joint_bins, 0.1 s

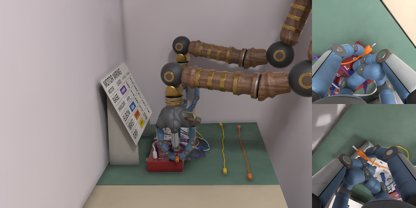R joints -2 16 16 87 -5 -102 -104, 645 -340 103, -1 0 -100, 0 100 0, 0, tips 0 17 152, 17 0 180, 0 -24 111, -11 0 177. L joints 3 16 -17 82 5 -97 -76, 648 136 67, 0 0 -100, 0 100 0, 0, tips 0 -17 152, 13 0 178, 0 24 112, -14 0 178. Torso joints 604. Base. Camera 522 1474 600, 14 -96 -25, -99 -12 -6

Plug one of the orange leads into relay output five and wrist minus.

128 128 128 123 128 133 129 0 128 128 128 128 128 128 128 128 128 128 128 128 128 128 128 128 128 128 128 1 128 128 128 128 128 128 128 128 128 128 128 128 128 128 128 128
